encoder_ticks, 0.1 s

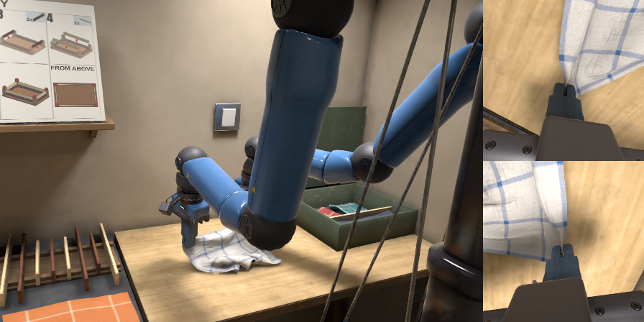R joints -28 27 65 2 -86 -82, 553 42 65, 8 8 -99, 94 34 10, 3. L joints 5 4 98 2 -95 -75, 485 240 67, 12 -3 -99, -94 -33 -10, 3. Torso joints 755. Base. Camera -424 577 549, 85 -45 -26, -45 -89 5
1733,2354,2790,2073,1069,1111,3,2101,2092,3161,2073,968,1190,3,755,0,0,2048

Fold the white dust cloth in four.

1746,2308,2912,2078,1036,1131,3,2096,2086,3211,2083,961,1171,3,755,0,0,2048
